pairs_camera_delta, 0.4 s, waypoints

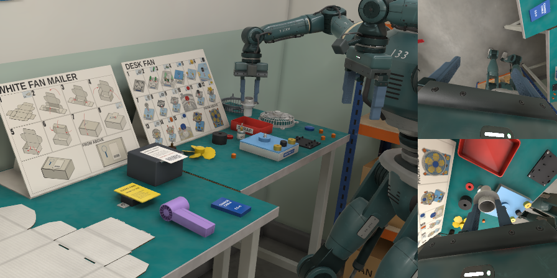R 137 -141 2059, -4 98 18, 100 3 5, 33. L 328 -72 1308, -8 94 33, -28 -34 90, 110. Base. Camera 679, 8 -94 -33

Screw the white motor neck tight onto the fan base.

R: position x=+40 y=+42 z=-59 rotation rx=-2.9 ry=-26.2 rz=-9.6 grip=-33 | L: position x=+0 y=+0 z=+0 | base forward=+0 left=+0 turn_left=+0.0
